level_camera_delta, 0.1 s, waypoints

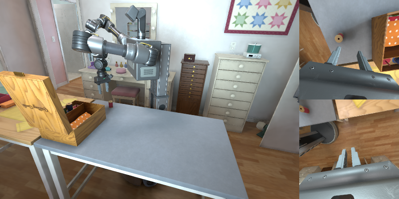R -515 257 1366, 0 100 -1, -98 0 20, 15. L -337 434 1055, 0 100 0, -65 0 -76, 52. Base. Camera 590, 1 42 91, 100 -3 0

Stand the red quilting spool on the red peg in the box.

R500500500500501500500 L534539533500517500500 B500500500
